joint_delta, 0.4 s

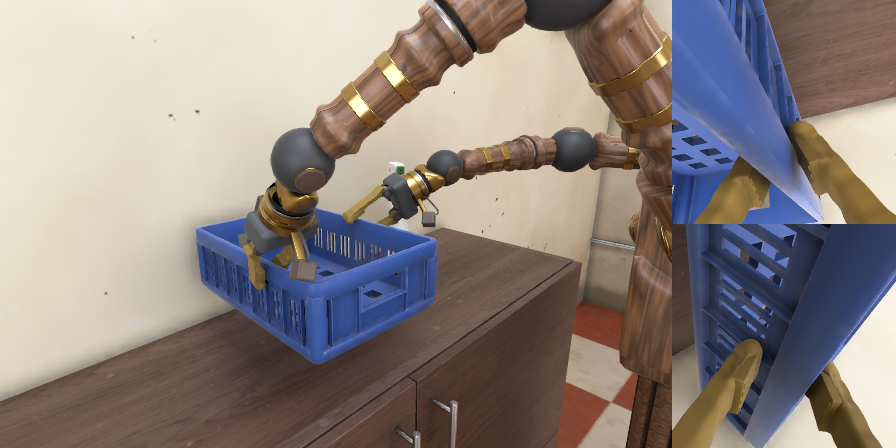R joints 94 -15 85 56 82 25 -90, 553 309 187, 39 80 -45, -3 50 86, 33. L joints 159 28 -36 95 31 -32 -70, 473 563 190, 54 -1 -84, 1 100 -1, 9. Torso joints 312. Camera -21 838 438, 73 -61 -30, -65 -76 -5

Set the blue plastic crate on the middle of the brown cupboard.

R505528489537454478569491 L497495513511500512497491
